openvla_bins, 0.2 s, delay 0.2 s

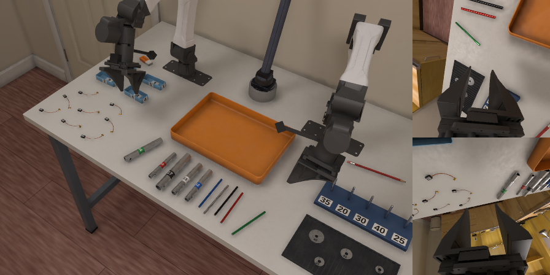R -249 -156 1296, -13 96 24, 90 22 -39, 55. L 229 103 1065, -34 83 43, 40 -29 87, 42. Camera 958, 0 -69 -73

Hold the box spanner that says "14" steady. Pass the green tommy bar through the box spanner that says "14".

133 136 122 130 133 134 187 122 132 126 115 151 142 144
